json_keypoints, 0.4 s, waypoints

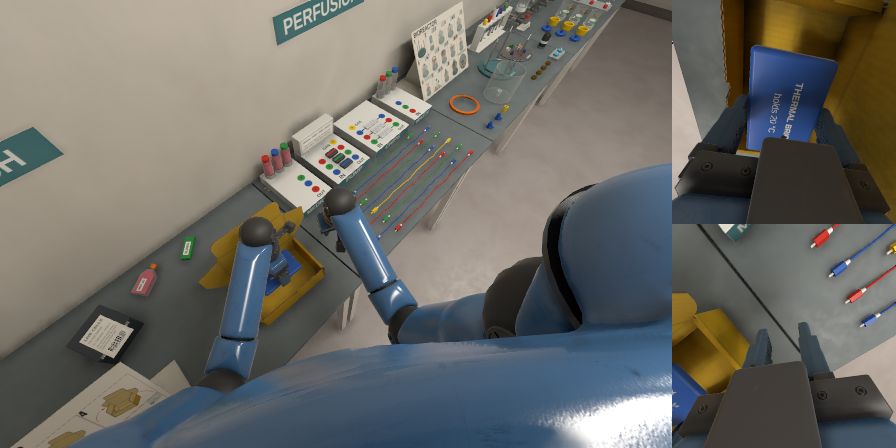R 515 -160 902, 25 0 -97, 0 -100 0, 34. L 442 37 895, 1 0 -100, 92 40 0, 80. Base. Camera 94 -23 1668, 49 -17 -86, -33 -94 0
{"right": {"points": [484.1, -160.3, 1018.3, 514.7, -133.0, 902.3, 514.6, -187.3, 902.2]}, "left": {"points": [441.1, 37.9, 1015.3, 487.4, 57.5, 895.5, 396.2, 17.4, 895.1]}, "base": [0.0, 0.0, 0.000]}

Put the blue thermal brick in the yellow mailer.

{"right": {"points": [484.0, -160.1, 1018.3, 514.6, -132.9, 902.3, 514.5, -187.1, 902.3]}, "left": {"points": [440.8, 37.9, 952.1, 484.1, 56.9, 832.3, 398.6, 18.4, 832.0]}, "base": [0.1, 0.1, 0.000]}
